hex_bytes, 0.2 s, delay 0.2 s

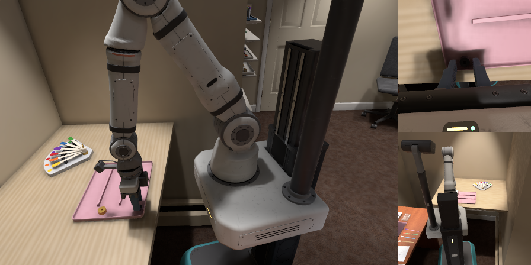R -209 581 547, 1 100 0, -5 0 100, 28. Base. Camera 615, -1 51 86, 100 2 0

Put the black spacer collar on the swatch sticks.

7F17F782A800800800BEE800800800
